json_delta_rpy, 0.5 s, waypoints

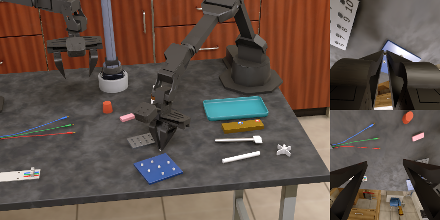R 268 -111 992, 0 -3 -100, -5 100 -3, 66. L 449 95 837, 16 -16 -97, 70 71 0, 5. Camera 1692 -71 1690, -85 12 -51, 16 99 -3

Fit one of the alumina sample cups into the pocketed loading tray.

{"right": {"position": {"x": 0.0, "y": 0.2, "z": 0.0}, "rotation": {"roll": 0.1, "pitch": 0.0, "yaw": 0.0}}, "left": {"position": {"x": -72.9, "y": -24.5, "z": 11.6}, "rotation": {"roll": 5.4, "pitch": 5.1, "yaw": -6.9}, "grip": 0.00}}
